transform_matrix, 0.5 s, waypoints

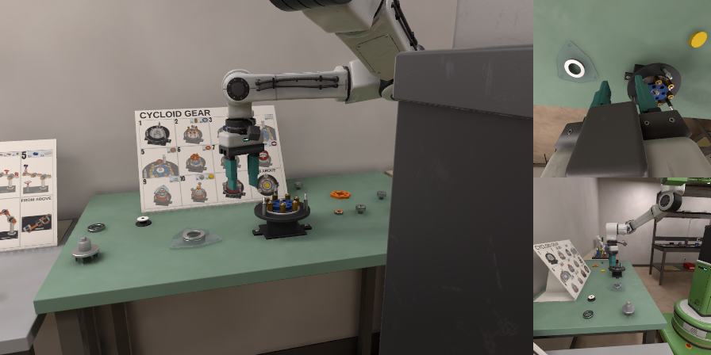R 700 32 119, -1 0 -100, 32 -95 0, 46. Base. Camera -188 186 389, 94 -22 -28, -24 -97 -1
matrix: 0.947 0.321 -0.007 0.700 0.321 -0.947 -0.003 0.032 -0.008 0.001 -1.000 0.119; gripper: 0.046
base: 0.000 0.000 0.000

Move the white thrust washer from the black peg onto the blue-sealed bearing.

matrix: 0.610 0.792 -0.002 0.767 0.792 -0.610 0.001 0.191 -0.001 -0.002 -1.000 0.072
